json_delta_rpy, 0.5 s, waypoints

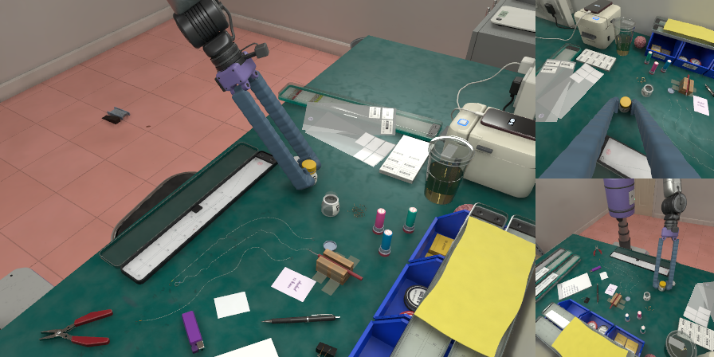R 681 -744 36, 16 -53 -83, -95 -30 1, 37. Camera -65 -1194 767, 60 46 -65, 58 -81 -3

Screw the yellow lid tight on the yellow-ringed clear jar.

{"arm": {"position": {"x": -30.2, "y": 16.8, "z": 0.7}, "rotation": {"roll": -0.5, "pitch": -0.2, "yaw": -0.4}, "grip": 0.16}}
